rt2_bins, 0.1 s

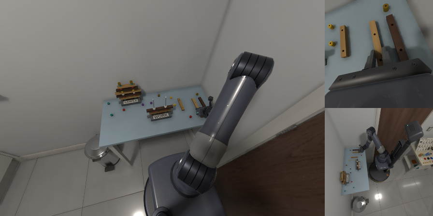R 459 -260 16, 71 -2 -71, -3 -100 0, 19. Base. Head -14 53. Camera 13 134 720, 59 -15 -79, -25 -97 0

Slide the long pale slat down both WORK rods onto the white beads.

0 129 129 133 128 128 131 255 128 128 128 128 128
